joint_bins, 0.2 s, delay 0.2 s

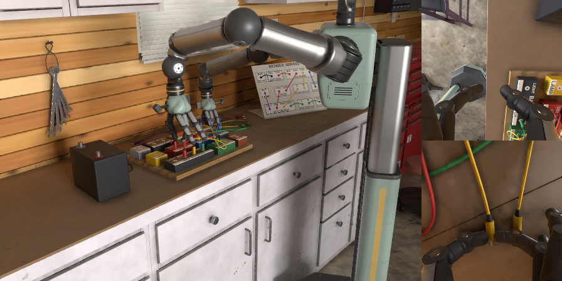R joints 85 20 -142 26 -57 50 -20, 667 -404 6, -7 9 -99, -65 75 11, 6, tips 0 -13 128, 23 85 142, 0 10 129, -23 81 144. L joints 118 40 -125 89 -76 22 -77, 575 310 198, -3 2 -100, 85 -53 -3, 25, tips 0 22 145, 23 -100 131, 0 -20 146, -23 -102 129. Torso joints 835. Base. Camera 120 1580 658, 25 -91 -33, -97 -25 -2

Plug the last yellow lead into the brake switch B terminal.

144 163 169 165 111 103 135 0 128 128 128 128 128 128 128 128 128 128 128 128 128 128 128 128 128 128 128 50 128 128 128 128 128 128 128 128 128 128 128 128 128 128 128 128
